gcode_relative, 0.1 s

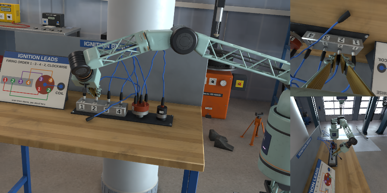R 1075 23 121, 0 -75 -66, 100 1 -1, 17. Base. Camera 604 1558 692, 12 -93 -34, -99 -15 7

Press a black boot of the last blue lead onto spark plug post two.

G91 G1 X-0.1 Y-0.2 Z-3.4 A0.0 B0.0 C0.0 S0.0
